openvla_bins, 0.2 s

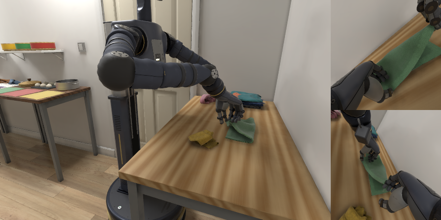R 245 38 737, 8 94 34, 92 -21 34, 30, tips 15 25 125, 21 70 126, 4 69 125, -13 70 122, -27 72 109. L 331 48 925, 4 95 32, -92 -9 38, 26, tips 15 -26 124, 21 -67 126, 4 -67 126, -12 -68 121, -28 -70 109. Base. Camera 1172, -2 -95 -32

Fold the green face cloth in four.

128 128 128 128 128 128 79 128 128 128 128 128 128 128 128 128 128 128 128 128 128 128 128 128 128 128 128 128 70 128 128 128 128 128 127 128 128 128 128 128 128 128 128 128 128 128 128
